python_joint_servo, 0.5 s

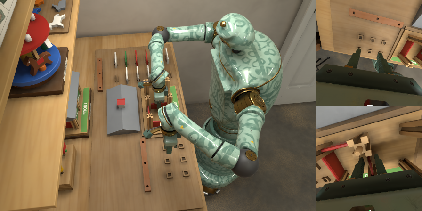R joints 101 9 -89 96 -127 112 51, 445 22 75, 0 -1 -100, 0 -100 1, 30. L joints 136 66 -107 111 150 -123 86, 442 338 205, 1 0 -100, -1 -100 0, 46. Torso joints 260. Base. Camera 540 874 1193, -7 -60 -80, -99 11 0
right.servo_j([1.755, 0.158, -1.545, 1.681, -2.222, 1.962, 0.885])
right.gripper.move(0.030)
left.servo_j([2.376, 1.152, -1.872, 1.938, 2.625, -2.142, 1.508])
left.gripper.move(0.046)
torso.move(0.260)
base.move(0.000, 0.000, 0.000)

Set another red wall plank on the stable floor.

right.servo_j([1.937, 0.197, -1.483, 1.681, -2.093, 2.067, 0.557])
left.servo_j([2.378, 1.152, -1.872, 1.939, 2.628, -2.143, 1.511])
